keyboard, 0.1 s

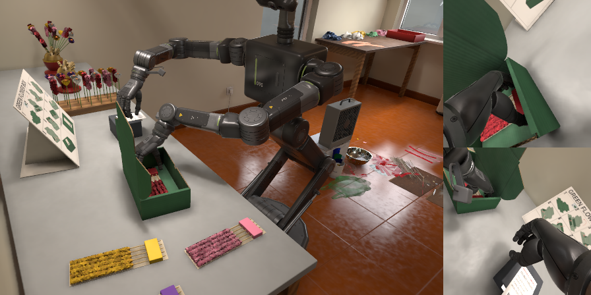R -329 537 1175, 0 100 0, -50 0 -87, 21, tips 15 29 124, 21 65 125, 4 65 125, -13 66 121, -27 68 109. L -235 655 953, 8 98 -16, 90 0 44, 86, tips 15 3 125, 21 -98 126, 4 -97 125, -12 -98 122, -27 -95 107. Base. Camera 1439, 3 50 87, 100 -6 0

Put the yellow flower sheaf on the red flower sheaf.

L> r13 x1
